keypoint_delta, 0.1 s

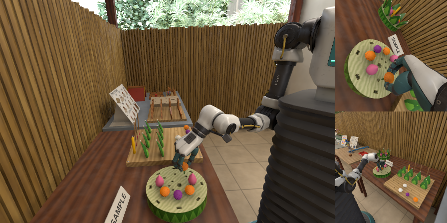R 48 420 542, -14 98 15, -84 -4 -54, 27, tips 15 26 124, 23 68 125, 7 69 125, -10 43 56, -22 42 51. Base. Camera 493, -1 33 94, 100 4 0

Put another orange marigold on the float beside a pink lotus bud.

R503503499487500493512501509t501511498i499495499m500494498r500500500l500500500 B500500500
